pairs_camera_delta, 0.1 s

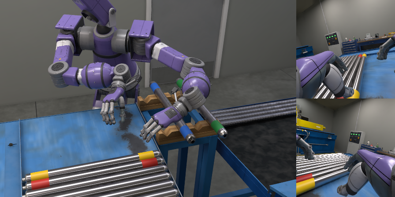R -122 87 1415, 16 98 -6, -54 4 -84, 50, tips 15 14 125, 21 79 126, 4 80 125, -12 80 122. L 1 133 1339, -56 73 39, 54 -4 84, 50, tips 15 -14 124, 21 -79 126, 4 -79 125, -12 -80 121. Base. Camera 1843, 2 -86 -50

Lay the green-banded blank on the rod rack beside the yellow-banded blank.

R: position x=+0 y=+0 z=+0 grip=+1 thumb thumb_x=+0 thumb_y=+0 thumb_z=+0 index index_x=+0 index_y=+0 index_z=+0 middle middle_x=+0 middle_y=+0 middle_z=+1 ring ring_x=+0 ring_y=+0 ring_z=+0 | L: position x=+0 y=+0 z=+0 thumb thumb_x=+0 thumb_y=+0 thumb_z=+0 index index_x=+0 index_y=+0 index_z=+0 ring ring_x=+0 ring_y=+0 ring_z=+0 | base forward=-27 left=+24 turn_left=-1.7
